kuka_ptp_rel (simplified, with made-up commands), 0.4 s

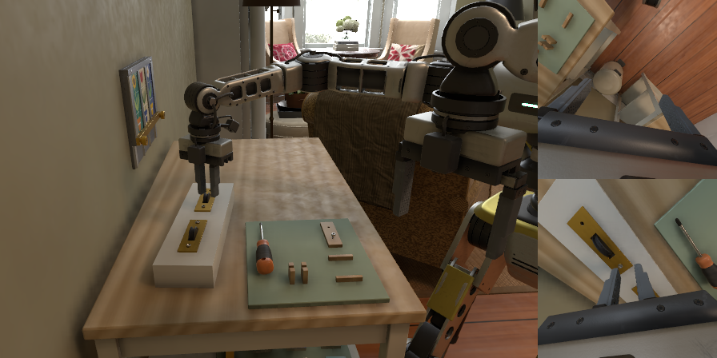R joints 96 64 -103 65 -84 83 153, 487 -498 100, 0 0 -100, -46 89 0, 24. L joints 104 19 -85 83 -78 101 -114, 463 51 249, 0 0 -100, 0 100 0, 110. Torso joints 336. Base. Camera 878 272 483, -54 -75 -39, -81 59 0

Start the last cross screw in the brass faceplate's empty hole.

R: PTP_REL {A1 2.58, A2 7.95, A3 0.38, A4 21.97, A5 -2.99, A6 1.21, A7 -23.16}
L: PTP_REL {A1 -0.07, A2 0.03, A3 -0.03, A4 0.03, A5 -0.04, A6 -0.06, A7 -0.01}
